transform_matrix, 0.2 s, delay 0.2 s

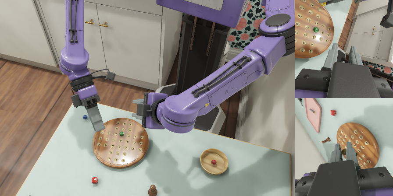R 690 -65 82, 43 61 -67, -33 -58 -74, 15. L 598 21 119, -25 -70 -67, -73 -31 61, 30. Camera 1007 275 778, -55 -30 -78, -48 88 0
right matrix: 0.839 -0.335 0.429 0.690 -0.542 -0.581 0.607 -0.065 0.046 -0.742 -0.669 0.082; gripper: 0.015
left matrix: 0.635 -0.730 -0.252 0.598 -0.640 -0.314 -0.701 0.021 0.432 0.607 -0.667 0.119; gripper: 0.030

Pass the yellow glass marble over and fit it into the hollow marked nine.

right matrix: 0.741 -0.553 0.381 0.635 -0.564 -0.203 0.801 -0.039 -0.366 -0.808 -0.462 0.101; gripper: 0.011
left matrix: 0.635 -0.730 -0.252 0.598 -0.640 -0.315 -0.701 0.020 0.432 0.607 -0.667 0.119
